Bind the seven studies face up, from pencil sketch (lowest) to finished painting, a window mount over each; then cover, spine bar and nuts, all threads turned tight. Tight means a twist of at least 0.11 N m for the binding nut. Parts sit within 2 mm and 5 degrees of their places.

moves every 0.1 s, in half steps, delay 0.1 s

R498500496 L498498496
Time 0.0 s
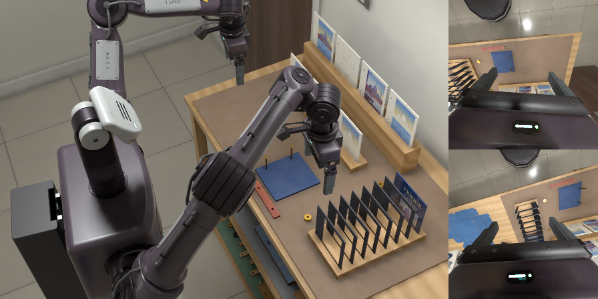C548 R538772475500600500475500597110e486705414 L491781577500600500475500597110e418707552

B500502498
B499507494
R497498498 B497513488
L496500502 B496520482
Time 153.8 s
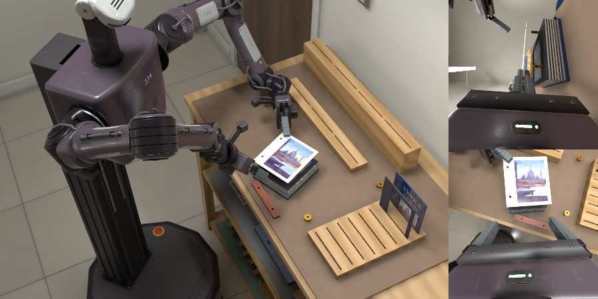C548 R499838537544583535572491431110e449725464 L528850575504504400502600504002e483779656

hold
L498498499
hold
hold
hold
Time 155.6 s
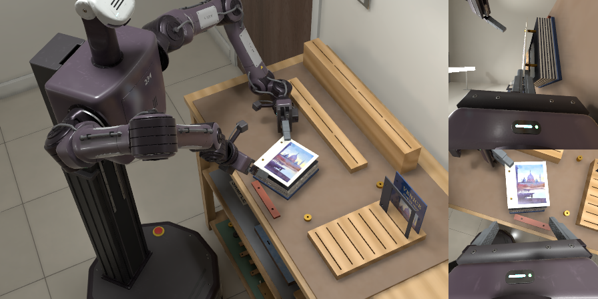C548 R499838537544583535572491431110e449725464 L529855575503504400502600504002e483784655

L497506498508500503500
hold
hold
hold
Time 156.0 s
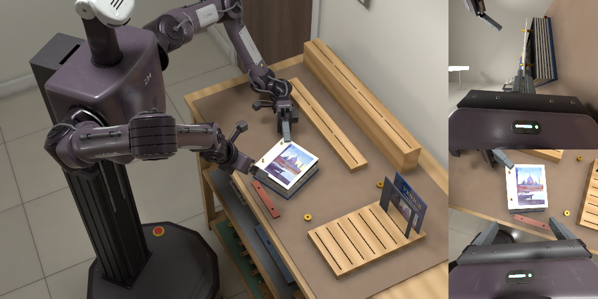C548 R499838537544583535572491431110e449725464 L529856575504509400499600509002e482782656

L497498498500500500510
hold
hold
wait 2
L497496500
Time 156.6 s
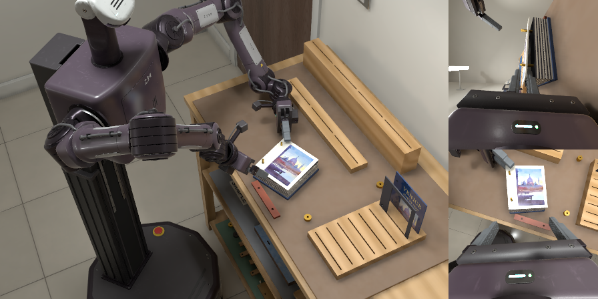C548 R499838537544583535572491431110e449725464 L529856575504509400499600509012e483782656

hold
L497500500
L498502499
L498500499
L497498500
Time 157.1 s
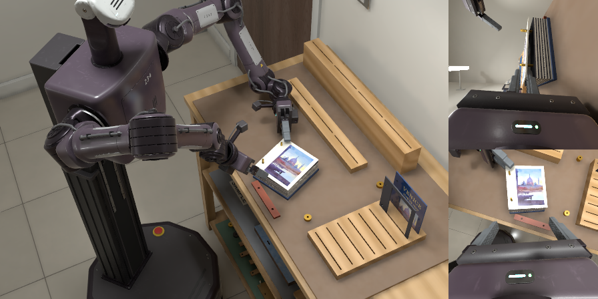C548 R499838537544583535572491431110e449725464 L529856575504509400499600508012e483783655

L498498503
L497498508
L495498526508500499500
L496496548516500499500
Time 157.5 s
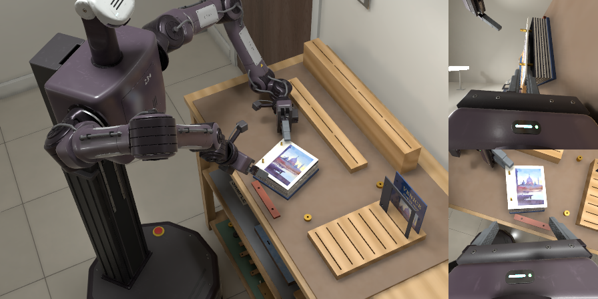C548 R499838537544583535572491431110e449725464 L529857576503509400499600508012e482783656

L496488560520500500500
L499482557521502499500
L510472523520504488500
L525464481518508476500
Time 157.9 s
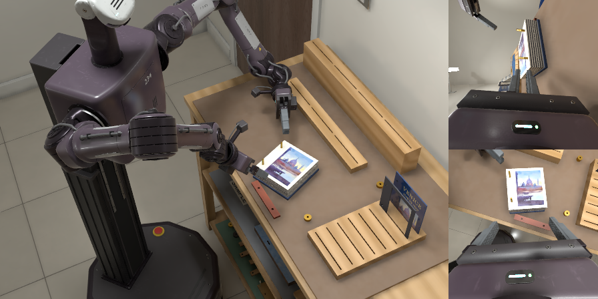C548 R499838537544583535572491431110e449725464 L529855588503522403499598522012e477772661

L536460454519512472500
L543460445520512470500
L548462441519512469500
L549464437518512471500
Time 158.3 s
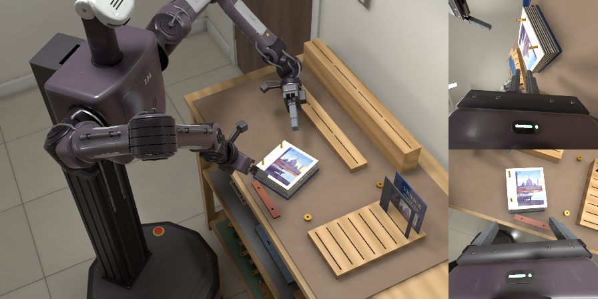C548 R499838537544583535572491431110e449725464 L535848582502533406518593533012e475767663

L552464436518510471500
L553464435518510471500
L554466433519512469500
L556466432519512469500
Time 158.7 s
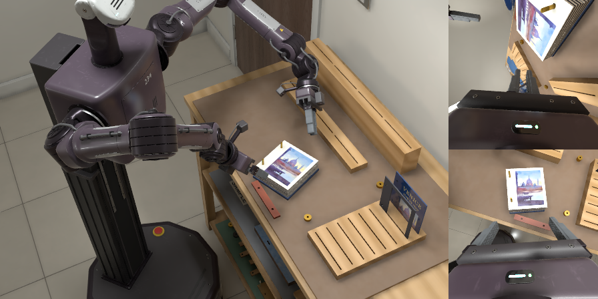C548 R499838537544583535572491431110e449725464 L549839566504547412543579543012e481769659

L556468432518510471500
L556470432518510471500e556498447
L556472432518510471500e558492441
L557472430518510471500
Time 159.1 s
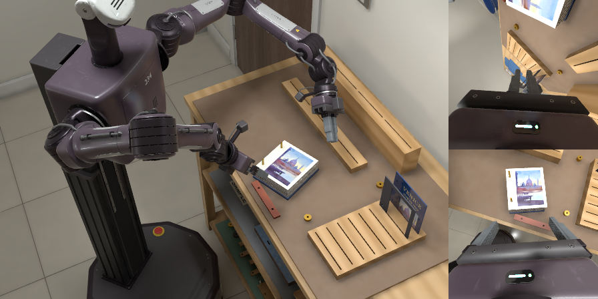C548 R499838537544583535572491431110e449725464 L561833551508557418564560548012e493770650

L556476432518510471500
L556478432519510469500
L557480433519510469500
L557482433516510469500
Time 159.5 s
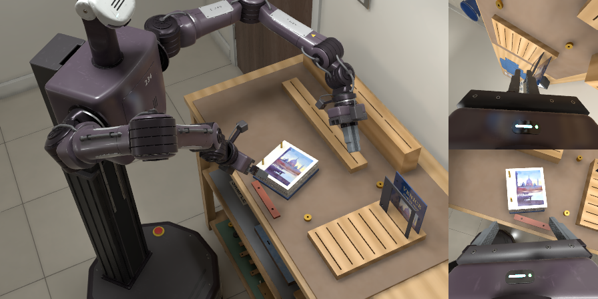C548 R499838537544583535572491431110e449725464 L575828536516565426579537549012e504768635

L555486436516510469500
L553490442518510471500e532480413
L543496458515508474500e522482429
L531500473512506479500
